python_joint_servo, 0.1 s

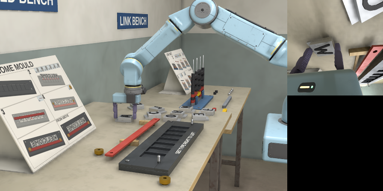R joints 4 56 14 79 -31 55 -98, 672 39 23, 0 0 -100, -99 -15 0, 64. Torso joints 524. Camera 148 1358 383, 34 -92 -19, -94 -34 0
arm.servo_j([0.074, 0.981, 0.247, 1.381, -0.539, 0.952, -1.708])
arm.gripper.move(0.064)
torso.move(0.524)

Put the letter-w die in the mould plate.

arm.servo_j([0.075, 0.982, 0.245, 1.379, -0.537, 0.952, -1.702])
arm.gripper.move(0.041)
